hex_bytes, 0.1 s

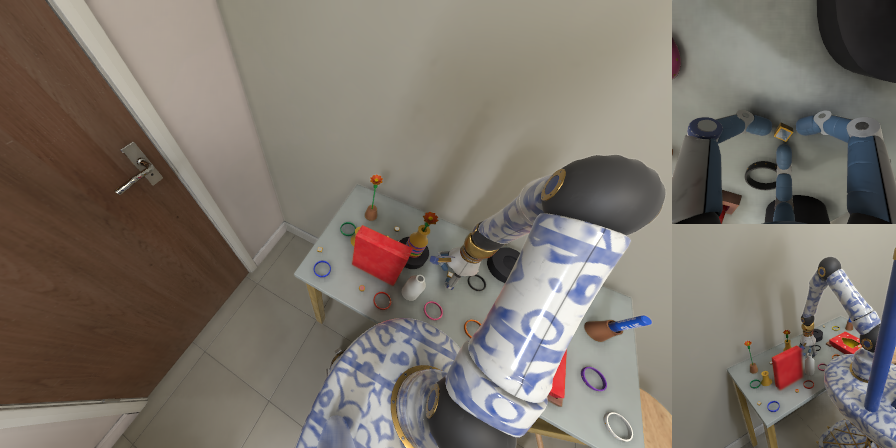R 372 764 308, 0 100 0, 49 0 87, 30, tips 0 -23 132, 20 12 133, -20 12 133. Base. Camera 767, 0 83 55, 100 0 0

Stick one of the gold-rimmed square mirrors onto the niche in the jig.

7FE804817800800800C8E800800800800800800800800800800800800
